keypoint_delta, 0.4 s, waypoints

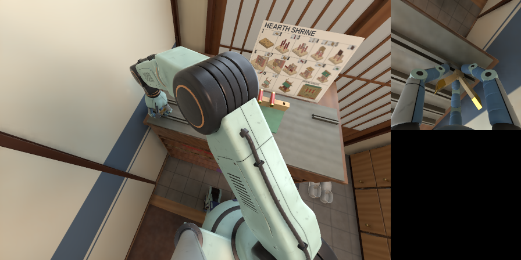R -169 602 373, 0 100 -1, -95 0 30, 28, tips 0 -23 147, 18 11 148, -19 11 148. Base. Camera 641, 0 91 42, 100 0 0

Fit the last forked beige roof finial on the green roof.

R500500500494500502507500498t500499500i496497500m505497500 B500500500
